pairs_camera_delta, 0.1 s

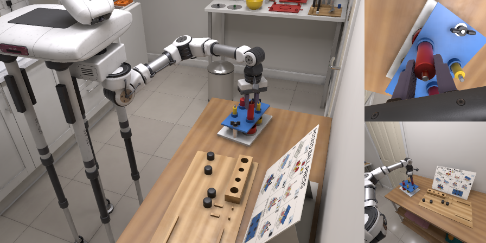R 292 -68 1463, 6 82 57, -98 15 -12, 27. Base. Camera 967, -6 -81 -58

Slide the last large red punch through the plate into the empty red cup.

position x=+1 y=+26 z=+18 rotation rx=-0.1 ry=+0.0 rz=+0.0 grip=-11 | base forward=+0 left=+0 turn_left=+0.0
